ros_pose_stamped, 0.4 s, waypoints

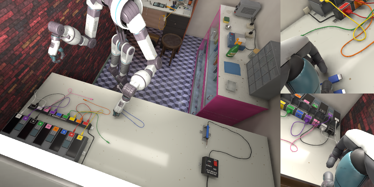R 548 -53 199, 0 -1 -100, 94 34 0, 2, tips 24 42 133, 27 75 135, 9 54 93. L 432 565 13, 0 -10 -100, -95 -31 3, 10, tips 24 -37 134, 26 -79 135, 8 -54 93. Base. Camera 647 985 1102, -37 -34 -86, -73 68 5
right_pose: {position: {x: 0.5478, y: -0.0535, z: 0.1990}, orientation: {x: 0.575, y: 0.818, z: -0.003, w: 0.001}}
right_gripper: {position: 0.0022}
right_thumb: {thumb_x: 0.0242, thumb_y: 0.0418, thumb_z: 0.1330}
right_index: {index_x: 0.0269, index_y: 0.0746, index_z: 0.1355}
right_middle: {middle_x: 0.0085, middle_y: 0.0542, middle_z: 0.0926}
left_pose: {position: {x: 0.4317, y: 0.5653, z: 0.0133}, orientation: {x: 0.810, y: -0.584, z: 0.028, w: 0.039}}
left_gripper: {position: 0.0097}
left_thumb: {thumb_x: 0.0240, thumb_y: -0.0367, thumb_z: 0.1337}
left_index: {index_x: 0.0261, index_y: -0.0793, index_z: 0.1355}
left_middle: {middle_x: 0.0085, middle_y: -0.0542, middle_z: 0.0930}
base: {forward: 0.0000, left: 0.0000, turn_left: 0.000}

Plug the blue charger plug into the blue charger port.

right_pose: {position: {x: 0.5476, y: -0.0535, z: 0.1993}, orientation: {x: 0.574, y: 0.819, z: -0.002, w: 0.001}}
right_gripper: {position: 0.0017}
right_thumb: {thumb_x: 0.0239, thumb_y: 0.0411, thumb_z: 0.1329}
right_index: {index_x: 0.0267, index_y: 0.0741, index_z: 0.1348}
right_middle: {middle_x: 0.0078, middle_y: 0.0542, middle_z: 0.0929}
left_pose: {position: {x: 0.4365, y: 0.5624, z: -0.0037}, orientation: {x: 0.811, y: -0.583, z: 0.025, w: 0.043}}
left_gripper: {position: 0.0095}
left_thumb: {thumb_x: 0.0240, thumb_y: -0.0366, thumb_z: 0.1337}
left_index: {index_x: 0.0261, index_y: -0.0794, index_z: 0.1354}
left_middle: {middle_x: 0.0084, middle_y: -0.0541, middle_z: 0.0930}
